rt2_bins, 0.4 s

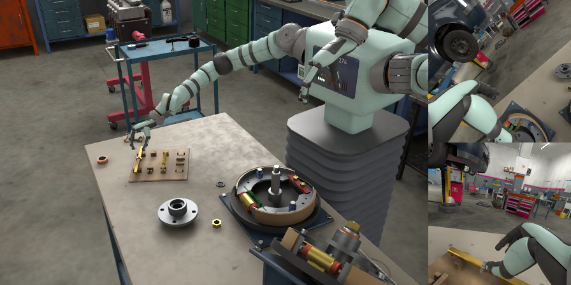R 630 -392 71, 42 44 -80, 84 -51 16, 14, tips 13 20 105, 13 58 105, 6 36 62. L 444 279 479, 0 1 -100, -100 0 0, 81, tips 13 10 103, 18 -89 104, 3 -90 105. Base. Camera 1031 804 814, -45 -73 -51, -84 54 -3

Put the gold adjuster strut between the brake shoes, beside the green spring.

0 128 128 126 128 128 128 210 128 128 128 128 128 128 128 128 128 128 128 128 128 128 128 0 128 128 128 128 128 128 128 128 128 128 128 128
